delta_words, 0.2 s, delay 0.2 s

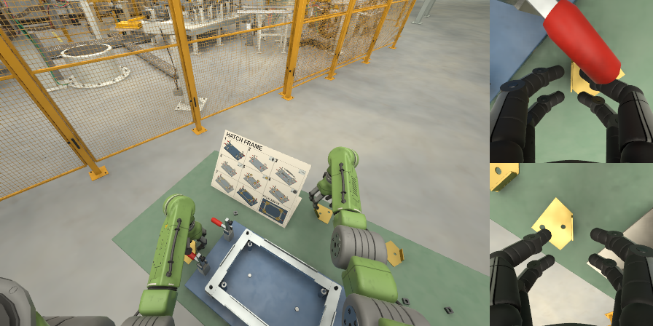R 329 715 486, 0 100 0, -99 0 -16, 46, tips 19 -31 147, 18 31 147, -18 31 147, -18 -31 146. L -197 770 331, 0 100 0, -98 0 -19, 17, tips 18 17 147, 18 -17 147, -18 -16 146, -18 16 146. Base. Camera 1672, 0 70 71, 100 0 0

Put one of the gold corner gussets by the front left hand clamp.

R right 0 open 1t500500500i500500500m500500500r500499500 L left 1 down 21 away 1 ccw 1 open 1t500501500i500500500m500500500r500499500 B500500500
